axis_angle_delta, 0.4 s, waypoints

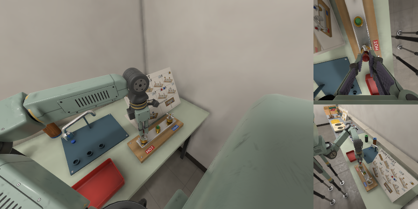R 490 -216 137, 0 0 -100, -97 23 0, 17. Base. Camera 219 -58 535, 57 -53 -63, -68 -74 0

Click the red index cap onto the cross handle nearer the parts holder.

position: 0.0 0.0 -1.1; rotation: -0.32 -0.71 -0.63 0.1; gripper: 0.9
base: 0.0 0.0 0.0
